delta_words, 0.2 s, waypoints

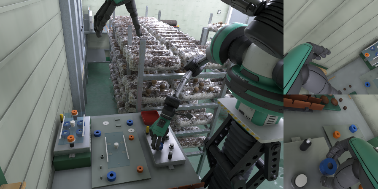R 129 664 696, 0 100 0, -60 0 -80, 41, tips 15 18 125, 23 74 125, 6 74 125, -10 42 57, -22 42 52. L -58 115 578, 0 100 0, 98 0 22, 96, tips 15 12 123, 21 -106 124, 4 -106 125, -13 -107 122, -28 -104 102. Base. Camera 720, 3 48 87, 100 -6 0

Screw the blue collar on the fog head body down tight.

R up 1 away 1 tipnear 1 ccw 24 open 1t500499500m500501500r500500503l501498503 L right 0 B500500500
